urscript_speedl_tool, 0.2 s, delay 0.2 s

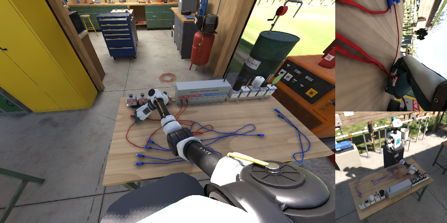R -197 631 498, -57 73 37, -55 0 -84, 10, tips 17 29 106, 18 65 108, 6 43 74, -10 40 66, -22 39 59. Base. Head -22 48. Camera 635, 0 75 66, 100 0 0

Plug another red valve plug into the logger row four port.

speedl(in_tool([0.002, 0.001, 0.001, 0.00, 0.00, 0.00]), a=5)
rq_move(250)
set_thumb([0.000, 0.000, 0.000])
set_index([0.001, -0.007, -0.001])
set_middle([0.000, 0.000, 0.000])
set_ring([0.000, 0.000, 0.000])
set_little([0.000, 0.000, 0.000])
set_base([0.000, 0.000, 0.00])
set_head([0.00, 0.00])
